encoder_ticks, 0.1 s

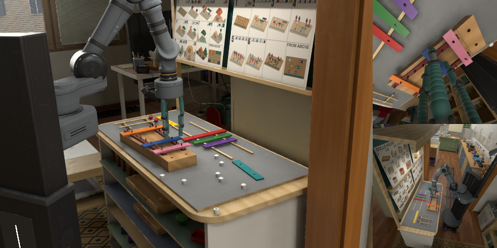R joints 3 38 28 134 -5 21 -11, 422 -185 92, 0 0 -100, -57 -82 0, 52. Torso joints 765. Base. Camera -839 -883 586, 85 43 -31, 44 -90 -4
2084,2475,2370,3572,1989,2283,1921,52,765,0,0,2048

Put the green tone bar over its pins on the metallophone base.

2103,2437,2412,3471,1971,2352,1923,52,765,0,0,2048
